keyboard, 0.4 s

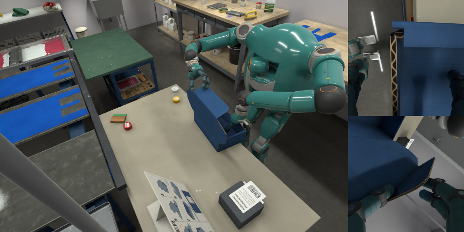R 77 571 768, 13 28 -95, 69 -72 -11, 40, tips 0 -28 145, 12 29 147, -12 29 147. L 255 807 684, -7 100 2, -92 -6 -37, 126, tips 0 76 145, 12 -75 147, -12 -75 146. Base. Camera 817, -6 69 72, 100 9 0

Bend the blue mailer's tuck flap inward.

R> d5 f9 w2 k6 j15 z4 thumb 0 -2 1 L> x8
